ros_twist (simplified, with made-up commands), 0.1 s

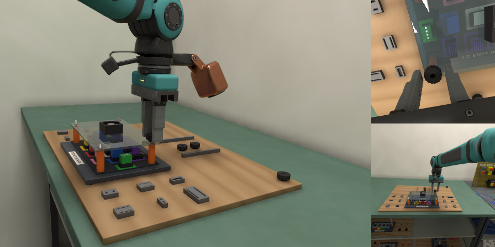R 493 332 91, 0 -1 -100, -33 94 -1, 33. Camera 411 -262 256, 24 94 -23, 97 -23 5

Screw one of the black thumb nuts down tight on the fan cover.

twist: {linear: {x: 0.001, y: -0.001, z: 0.000}, angular: {x: 0.06, y: 0.05, z: 2.06}}
gripper: {position: 0.033}
